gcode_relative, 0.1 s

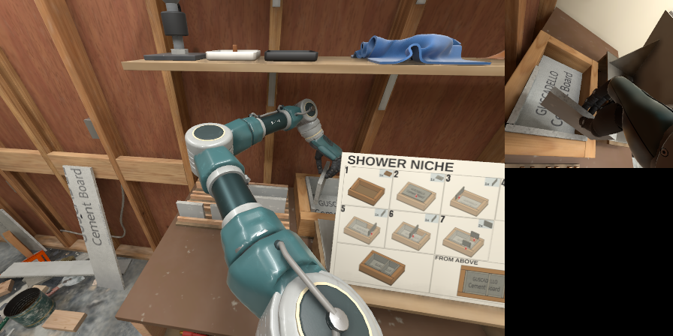R 82 -697 224, -1 0 -100, -100 -2 1, 9, tips 15 34 125, 21 58 126, 4 58 125, -12 55 122, -27 54 109. Base. Head -66 33. Camera 89 -88 601, 34 -76 -55, -91 -41 0

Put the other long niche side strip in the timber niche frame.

G91 G1 X-9.2 Y-0.2 Z-0.5 A0.0 B0.0 C-4.2 S0.0
M100 (thumb) 0.0 -1.2 0.2
M100 (middle) 0.0 -1.8 -1.0
